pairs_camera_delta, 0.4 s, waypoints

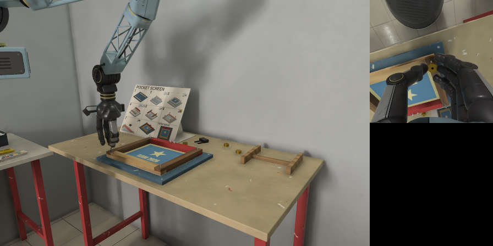R -313 73 1133, -2 95 31, -53 -28 80, 20, tips 0 -20 176, 30 15 177, 0 23 179, -30 15 177. Camera 433, -2 -97 -25

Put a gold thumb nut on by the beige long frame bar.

position x=+0 y=+10 z=+2 rotation rx=-0.2 ry=+0.6 rz=+0.1 grip=-15 thumb thumb_x=+0 thumb_y=+0 thumb_z=-1 index index_x=+0 index_y=+2 index_z=+1 middle middle_x=+0 middle_y=-5 middle_z=-1 ring ring_x=+0 ring_y=+2 ring_z=+1
